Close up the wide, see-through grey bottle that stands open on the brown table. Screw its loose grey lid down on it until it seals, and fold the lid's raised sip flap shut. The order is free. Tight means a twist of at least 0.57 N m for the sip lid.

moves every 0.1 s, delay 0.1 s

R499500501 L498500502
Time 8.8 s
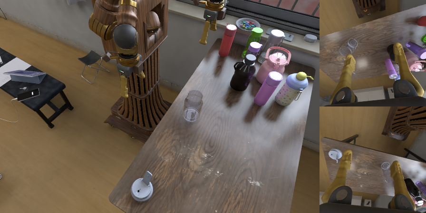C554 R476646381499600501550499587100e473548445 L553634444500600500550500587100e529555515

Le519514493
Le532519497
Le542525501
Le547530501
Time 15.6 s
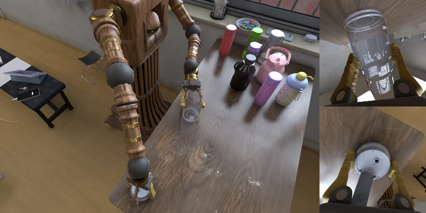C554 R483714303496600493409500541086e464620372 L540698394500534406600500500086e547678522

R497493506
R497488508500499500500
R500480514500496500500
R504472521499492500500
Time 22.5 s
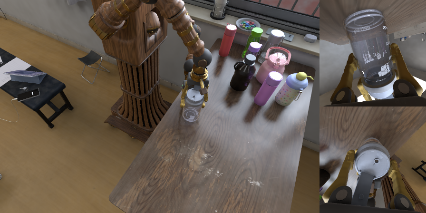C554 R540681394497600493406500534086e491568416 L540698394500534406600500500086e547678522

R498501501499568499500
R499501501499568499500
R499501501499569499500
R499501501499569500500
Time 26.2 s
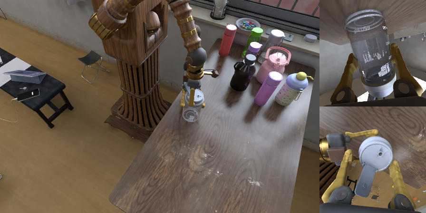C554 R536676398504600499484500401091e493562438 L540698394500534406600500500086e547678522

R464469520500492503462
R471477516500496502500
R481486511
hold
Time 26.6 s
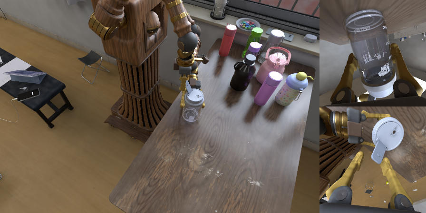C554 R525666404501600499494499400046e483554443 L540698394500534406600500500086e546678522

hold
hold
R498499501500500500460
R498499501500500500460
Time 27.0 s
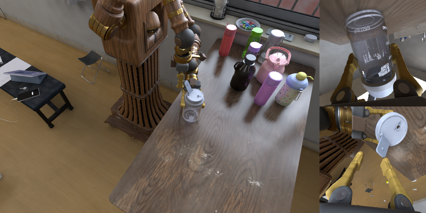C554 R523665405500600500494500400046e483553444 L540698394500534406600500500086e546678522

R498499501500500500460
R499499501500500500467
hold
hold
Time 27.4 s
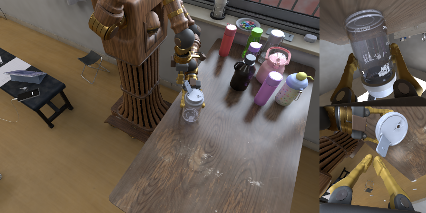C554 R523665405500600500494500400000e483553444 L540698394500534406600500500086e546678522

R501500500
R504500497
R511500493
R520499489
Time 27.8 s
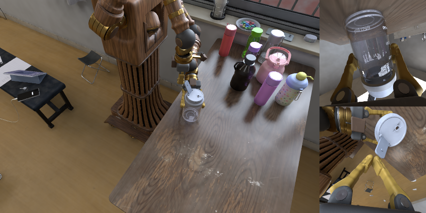C554 R525665404500600500494500400000e484554443 L540698394500534406600500500086e546678522

R526500485
R529502483
R528506484
R525510485
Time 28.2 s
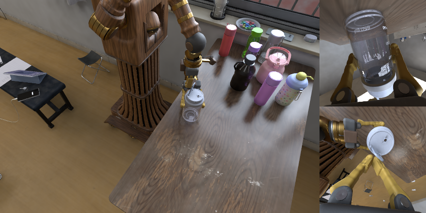C554 R535666398500600500494500400000e490559440 L540698394500534406600500500086e546678522

R521513489
R515514492
R509513495
R504512497
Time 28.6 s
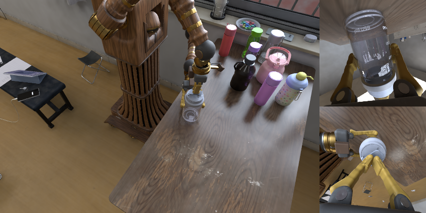C554 R541671395500600500494500400000e496565436 L540698394500534406600500500086e546678522

R501510499
R500506500
R499503501
hold
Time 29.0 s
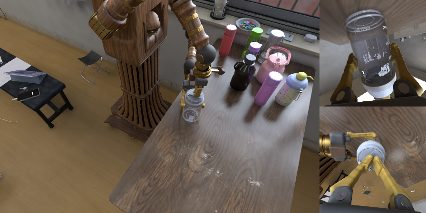C554 R542674394500600500494500400000e497567435 L540698394500534406600500500086e547678522

hold
R498497501500497500503
R498493502500491500540
R496492503501475500540
R495492503500458500540
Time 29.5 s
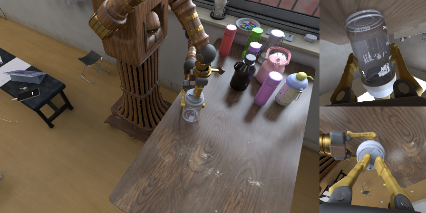C554 R542673394500600500501500400032e496566434 L540698394500534406600500500086e546678522

R494494503500444500540e493503470
R495495502500437500540
R497497502500434500540
R498498501500433500522
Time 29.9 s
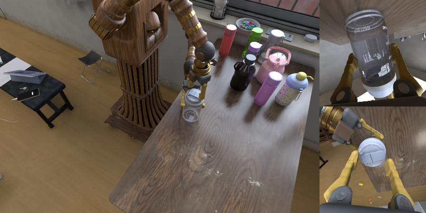C554 R541671395500600500563500422089e490563426 L540698394500534406600500500086e547678522

R499498501500432500500
R499499501500433500500
R499499501500433500500
R498499501500433500500e496518463
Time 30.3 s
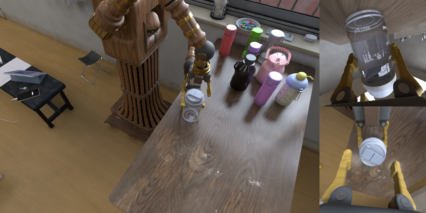C554 R541671395500600500600500493100e485563417 L540698394500534406600500500086e547678522

R498499501500433500500
R498500500500433500500
R499502500500433500500
R499504500500433500500
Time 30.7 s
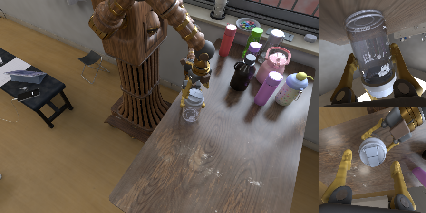C554 R540671395500600500573500568100e480565406 L540698394500534406600500500086e546678522

R499505501500433500500
R498507501500433500500e502530470
R498507501500433500500e503531472
R498508501500433500500e503532473
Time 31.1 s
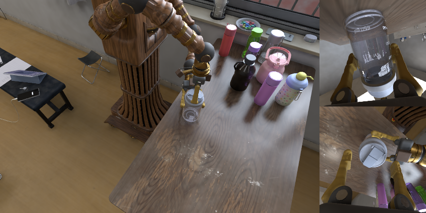C554 R541673395500600500500500600100e477571397 L540698394500534406600500500086e546678522

R498508501500433500500e504532477
R499507501500433499500e505532479
R499507500500433499500e506531481
R498507500500433500500e507530483
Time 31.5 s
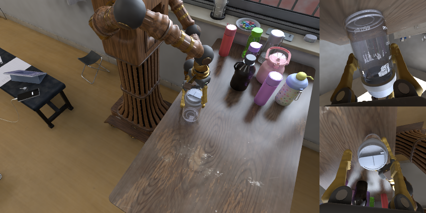C554 R541676395500600500427500568100e474578390 L540698394500534406600500500086e547678522

R498508501500433500500e507530485
R498508501500433500500e508530487
R499508501500432499500e508529489
R499507501500432499500e508527490
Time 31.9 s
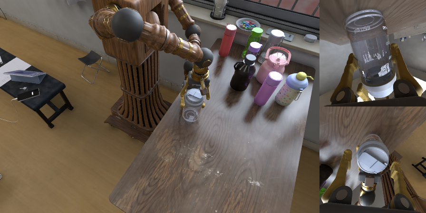C554 R541679395500600500400500493100e473585384 L540698394500534406600500500086e547678522

R498507501500433500500e509526492
R498506501499433500500e509525493
R498505500500433500500
R498502501500434500500
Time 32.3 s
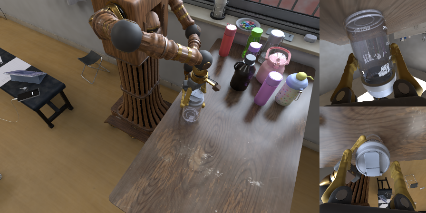C554 R541682395500600500437500422100e472591381 L540698394500534406600500500086e546678522

R498500500500443500500
R499500501500455499460
R499500501500473500460
R499499501500487500460
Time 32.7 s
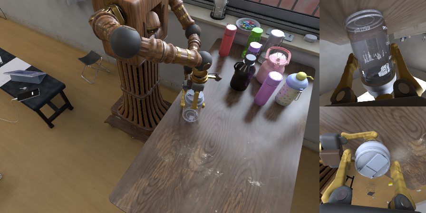C554 R541682395500600500498500400093e471593380 L540698394500534406600500500086e546678522

R498499500500496500460
R498499501500501500490
R498499501500508500490e511510502
R498499501500518500490
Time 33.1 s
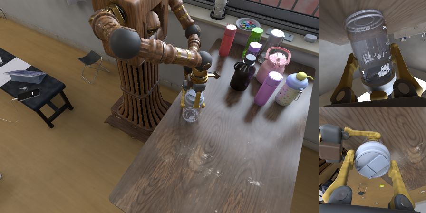C554 R541682395500600500503500400086e471593380 L540698394500534406600500500086e547678522

R498499501500534500500
R498499501500549500500
R499499501500559500500e515499508
R499499501500564500500
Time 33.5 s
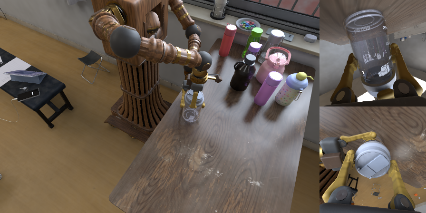C554 R541682395500600500461500408086e472591381 L540698394500534406600500500086e547678522

R498499501500566500500
R499499501500567500500e516498510
R499499501500567500500
R499499501499567500500
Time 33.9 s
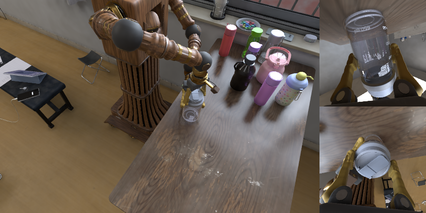C554 R540682395500600500407500463086e473587384 L540698394500534406600500500086e547678522

R499499501499567500500e518498512
R499499501499567500500
R499499500500567500500
R499499500500566500500
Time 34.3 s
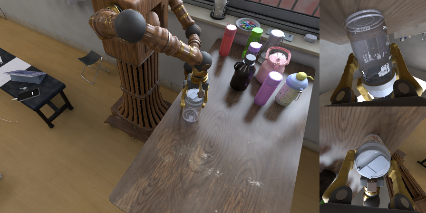C554 R541682395500600500409500542086e476582388 L540698394500534406600500500086e547678522

R499499501499566500500e520498515
R499499501499567500500
R499499501499567500500
R499499500500567500500
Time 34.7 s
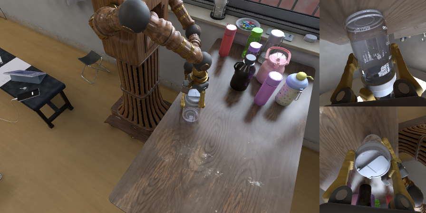C554 R541683395500600500468500595086e479577394 L540698394500534406600501500086e547678522

R499499501500567500500
R499499501500567500500
R499499501500566501500
R499499501500566501500e522505518
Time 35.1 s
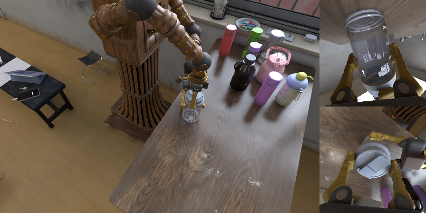C554 R540683395501600500547500588086e484572403 L540698394500534406600500500086e547678522

R499499501500566500500
R499499501500567500500
R499499501500567500500
R499499500500567500500
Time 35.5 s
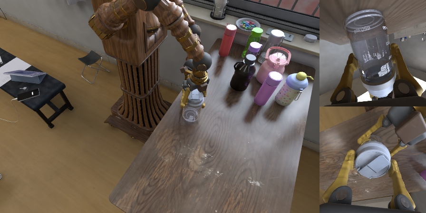C554 R540683395500600500596500527086e489570411 L540698394500534406600500500086e547678522

R499499500499566500500
R499499500499566500500e522512519
R499499501499566500500
R499499501500566500500
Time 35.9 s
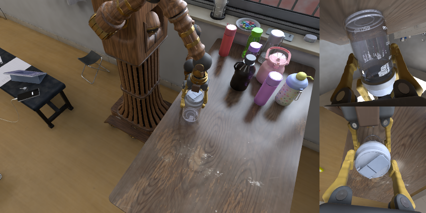C554 R541683395500600500586500449086e493569420 L540698394500534406600500500086e547678522

R499499501500565500500
R499499501500561500500
R499499501499549500500
R499499501499536500500
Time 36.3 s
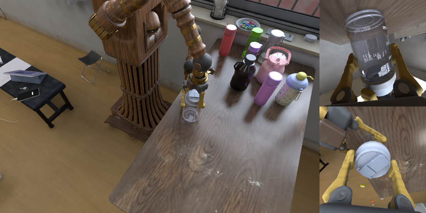C554 R541683395500600500528500404086e498570428 L540698394499534406600501499086e548677522

R499499500500522500500 L498500501
R499499500
hold
hold
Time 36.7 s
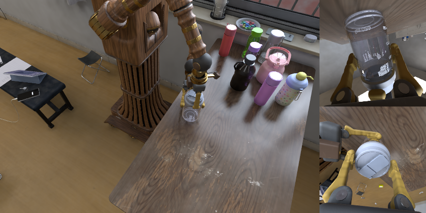C554 R540683395500600501506501400086e499570430 L540698394497534406600500497086e548676522

R499499500499503500514 L498500500501497499514
hold
hold
hold
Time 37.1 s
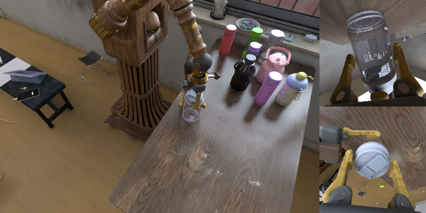C554 R541683395500600500503500400100e499570431 L540698394499534406600500499100e547677522

R498499501500501500500 L498499502
R498495501 L498498506
R498490501 L498496512
R498480501 L498492523
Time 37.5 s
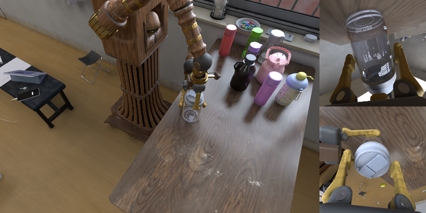C554 R541682395500600500502500400100e498569431 L540698395500534406600500500100e547678523

R497471501500499500500e497497498 L498488533
R491464501500497500500 L498484542
R484462501500493500500 L498482548
R471464500500488500500 L497483548
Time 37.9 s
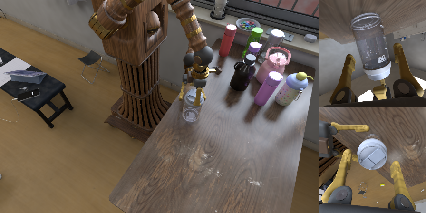C554 R539672395500600500505500400100e492563433 L541693406501534406600500500100e551679536

R461468499500482500500 L497484543
R450473498500478500500 L497488533
R444477497500475500500 L497492522
R446480497500475501500 L497496512
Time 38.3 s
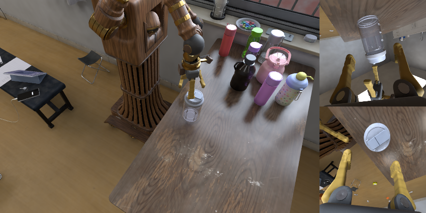C554 R526662394501600499526499403100e478552433 L540688420500534406600500500100e554679547

R451483498500478501500
R463487499500484501500
R474492499500489501500
R486495500500494501500
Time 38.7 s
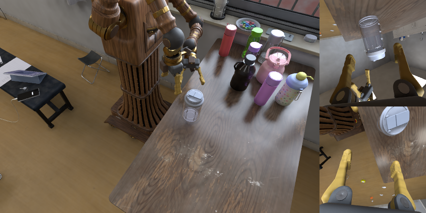C554 R510656394501600500549499413100e465546432 L540688422500534406600500500100e554679548

R493498500
hold
hold
L498499501
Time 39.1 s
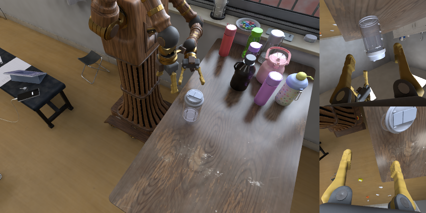C554 R508656393500600500552500415100e464546431 L540688422500534406600500500100e554679548

hold
hold
hold
hold
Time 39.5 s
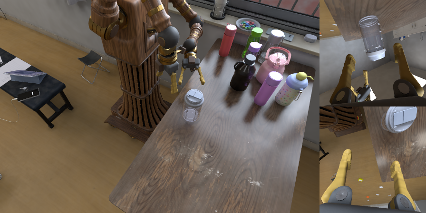C554 R508656393500600500552500415100e464546432 L540688422500534406600500500100e554679548

hold
hold
hold
hold
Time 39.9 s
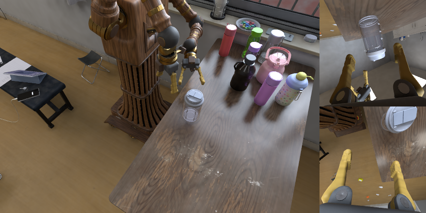C554 R508656393500600500552500415100e464546431 L540688422500534406600500500100e554679548

done
